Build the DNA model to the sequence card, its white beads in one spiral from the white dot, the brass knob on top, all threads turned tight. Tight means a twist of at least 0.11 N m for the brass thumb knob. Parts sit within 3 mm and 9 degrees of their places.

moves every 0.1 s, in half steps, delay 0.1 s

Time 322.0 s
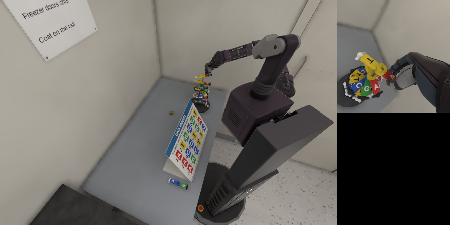C549 R563671483500600500480500598014t513525605i519550606m506551605r492536547l482535543e633608452

R497518497
R499516498
R499512498
hold
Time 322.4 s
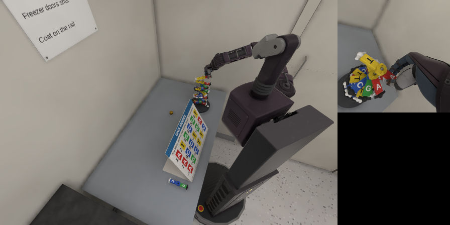C549 R563675483500600500479500598014t513525605i519550606m506551605r492536547l482535543e633610453

Rt502520493i499488495m499491496
hold
hold
R499508496500502500500
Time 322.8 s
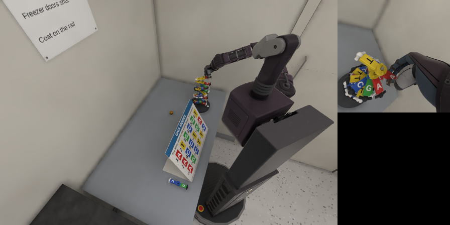C549 R563675483500600500480500598014t512524605i521550606m505551605r492536547l482535543e633610453

R497518495500504500500
R497524495
R499524498
R499520498
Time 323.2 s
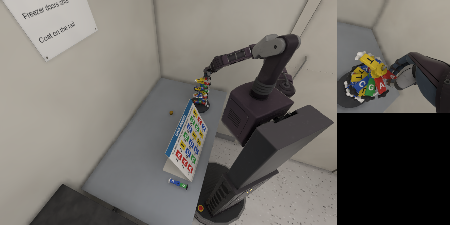C549 R563679483500600500481500598014t512524605i521550605m505551605r492536547l482535543e632612453

R499516498
hold
hold
hold
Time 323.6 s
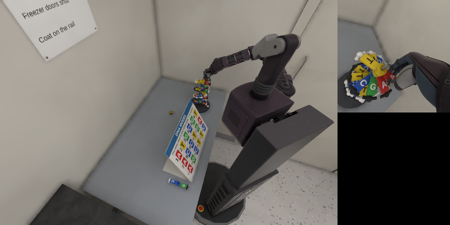C549 R563682483500600500481500598014t512524605i521550605m505551605r492536547l482535543e631614454

Rt502515495i498491497m500493497
Rt501505499i499497499m500498499
Rt500499500i500501500m500501500
Rt500497500i500503500m500503500
Rt500495500i500505500m500505500
